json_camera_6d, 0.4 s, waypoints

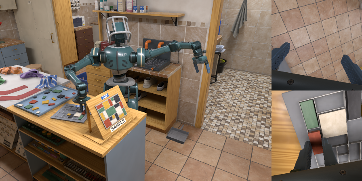R -403 159 1621, 0 90 44, -97 -11 22, 23. L 521 -149 1612, 34 90 28, 43 12 -90, 110. Base. Camera 1756, 0 -90 -44
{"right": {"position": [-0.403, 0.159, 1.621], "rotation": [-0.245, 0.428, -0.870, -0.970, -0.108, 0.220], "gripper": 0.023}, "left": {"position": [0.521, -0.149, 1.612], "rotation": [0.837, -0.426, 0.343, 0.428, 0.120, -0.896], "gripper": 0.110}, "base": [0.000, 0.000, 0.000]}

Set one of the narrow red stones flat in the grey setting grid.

{"right": {"position": [-0.403, 0.166, 1.625], "rotation": [-0.245, 0.428, -0.870, -0.970, -0.108, 0.220], "gripper": 0.033}, "left": {"position": [0.521, -0.149, 1.612], "rotation": [0.837, -0.426, 0.343, 0.428, 0.119, -0.896], "gripper": 0.110}, "base": [0.000, 0.000, 0.000]}
